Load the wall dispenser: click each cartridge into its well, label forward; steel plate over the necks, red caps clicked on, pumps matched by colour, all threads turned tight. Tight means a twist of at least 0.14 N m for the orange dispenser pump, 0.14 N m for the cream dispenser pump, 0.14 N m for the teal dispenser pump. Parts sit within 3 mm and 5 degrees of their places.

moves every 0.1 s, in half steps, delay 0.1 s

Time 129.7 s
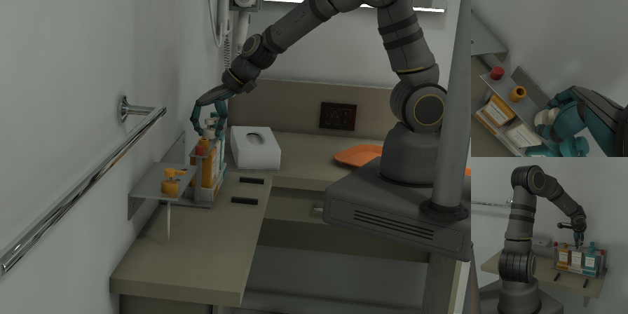C518 R492609635501600499402501521024t512521604i518557605m502557606e575519601

R498502502502600500500
R498500502504610499500
R496498503504606499500e440638341
R496498501504590499500
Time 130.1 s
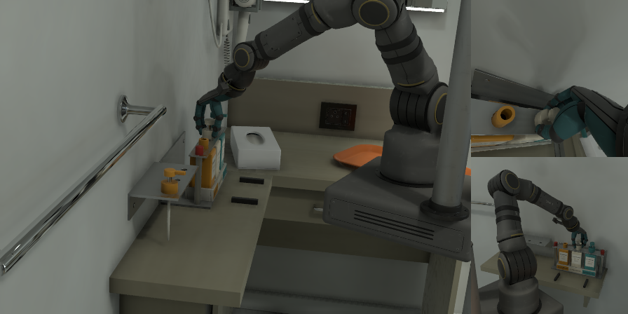C518 R492609635500600498433501574024t513521604i518557605m502557605e568528575

R498500502504576499500
R498500502502570498500
R501500504502570498500
R501500504500568500500
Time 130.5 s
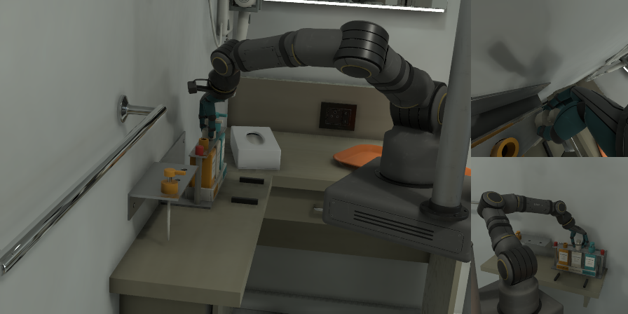C518 R491609635499600500478500598024t509520604i518556605m503557606e559548561

R501500504500552500500t509524492m501488495
R502500502500530500500
Rt512524492
hold
